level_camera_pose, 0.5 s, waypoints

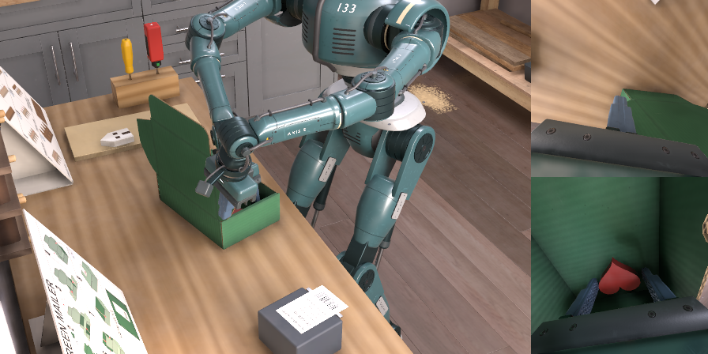R -82 1060 1418, 11 98 -13, 77 0 64, 76. L -105 920 1247, -17 96 21, -62 -27 74, 0. Base. Camera 1877, -1 56 83, 100 2 0
R480765605511598487577500564076 L474730562483596521438473574000 B500500500

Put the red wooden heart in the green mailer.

R479748605511598487576500565076
